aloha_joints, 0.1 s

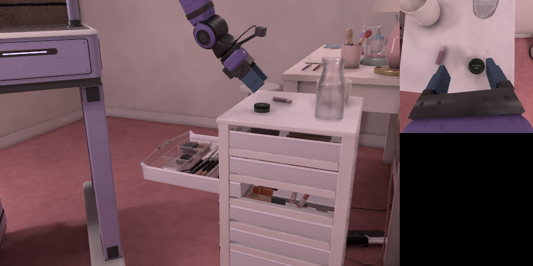R joints -72 68 2 84 -140 20 -27, 495 687 312, 39 57 -72, 83 -56 0, 75. Camera 1371 211 504, -89 31 -32, 33 94 -3
[-1.263, 1.195, 0.032, 1.473, -2.435, 0.357, -0.472, 0.80]

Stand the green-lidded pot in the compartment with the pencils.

[-1.274, 1.206, 0.019, 1.455, -2.417, 0.345, -0.480, 0.80]
